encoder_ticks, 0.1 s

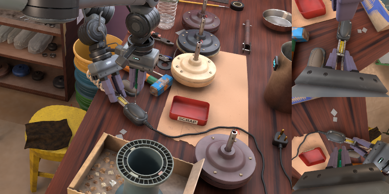R joints 91 -8 -110 66 -71 9 84, 493 78 107, 0 0 -100, -99 14 0, 13. L joints 68 48 -116 118 -7 -41 -93, 431 103 21, 52 -38 -77, -58 -81 1, 25. Torso joints 488. Camera 642 -720 782, -11 74 -66, 97 23 9
3086,1954,792,2804,1235,2151,3001,13,2820,2599,726,3386,1964,1585,993,25,488

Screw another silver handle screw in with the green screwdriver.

3083,1954,789,2803,1238,2150,3308,0,2821,2600,726,3387,1963,1584,991,0,487
